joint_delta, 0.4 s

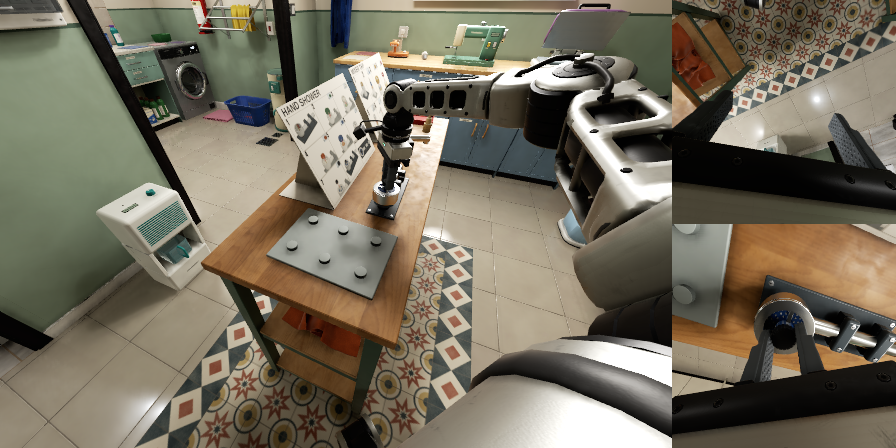R joints 101 48 -118 59 107 -78 117, 542 -412 96, 0 0 -100, 95 -32 0, 25. L joints -9 122 29 121 126 -87 41, 322 292 277, 0 0 -100, 0 100 0, 110. Torso joints 374. Base. Head -27 43. Camera 114 -38 453, 65 -33 -68, -45 -89 0

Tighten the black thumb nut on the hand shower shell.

R505499491501510505683490 L500500500499500499500500 B500500500
